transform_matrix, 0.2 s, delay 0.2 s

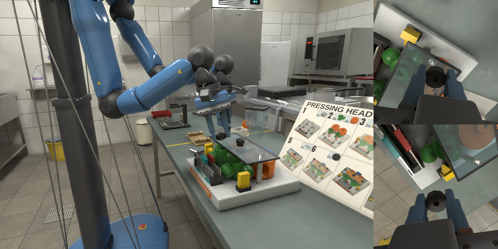R 455 -334 998, 24 -9 -97, 97 -4 24, 31. L 515 -97 969, 2 0 -100, 80 60 1, 31. Base. Camera 340 -941 1208, 3 96 -28, 100 -4 -3
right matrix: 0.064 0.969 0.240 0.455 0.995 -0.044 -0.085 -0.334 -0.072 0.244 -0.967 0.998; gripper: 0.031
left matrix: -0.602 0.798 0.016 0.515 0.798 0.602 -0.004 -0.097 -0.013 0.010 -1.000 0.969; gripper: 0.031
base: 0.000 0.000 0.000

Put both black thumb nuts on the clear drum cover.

right matrix: -0.238 0.955 0.179 0.489 0.966 0.253 -0.061 -0.332 -0.103 0.158 -0.982 0.991; gripper: 0.021
left matrix: -0.626 0.780 -0.001 0.516 0.780 0.626 0.003 -0.105 0.003 0.001 -1.000 0.972; gripper: 0.021
